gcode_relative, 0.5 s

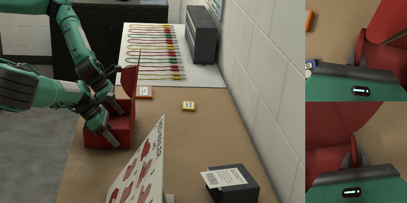R 670 -62 37, 60 -3 -80, -3 -100 2, 32. L 676 169 30, 59 -2 -81, -2 -100 1, 11. Base. Camera 736 -1268 773, 4 90 -44, 100 -3 4

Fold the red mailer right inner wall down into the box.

T1 G91 G1 X-1.6 Y-0.1 Z12.0 A0.0 B0.0 C0.0 S34.5
T2 G91 G1 X0.2 Y0.4 Z-0.4 A-0.1 B-0.2 C0.0 S7.6
